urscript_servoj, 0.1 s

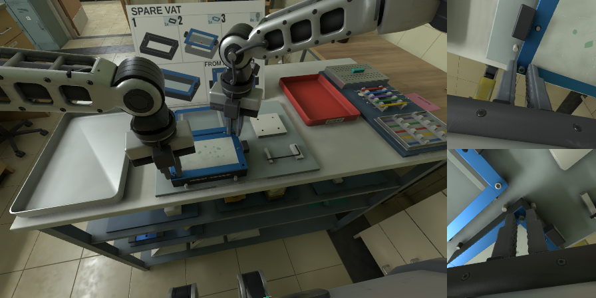R joints 110 23 -122 94 -72 67 88, 459 -100 65, 0 0 -100, -44 -90 0, 14. L joints 98 27 -103 116 93 -78 -85, 354 60 65, 0 0 -100, 13 -99 0, 14. Torso joints 393. Base. Head -10 50. Camera 115 -13 412, 63 -11 -77, -17 -99 0
servoj([1.9199, 0.4091, -2.1256, 1.6412, -1.2505, 1.1615, 1.5344]) # right
rq_move(223) # right
servoj([1.7123, 0.4751, -1.8042, 2.0190, 1.6160, -1.3667, -1.4832]) # left
rq_move(223) # left
set_torso([0.393])
set_base([0.000, 0.000, 0.0000])
set_head([-0.1682, 0.8785])

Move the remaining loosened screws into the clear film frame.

servoj([1.9514, 0.3927, -2.1705, 1.6430, -1.2132, 1.1270, 2.0443]) # right
servoj([1.7137, 0.4733, -1.8049, 2.0200, 1.6153, -1.3674, -2.0039]) # left
set_base([0.000, 0.000, 0.0003])
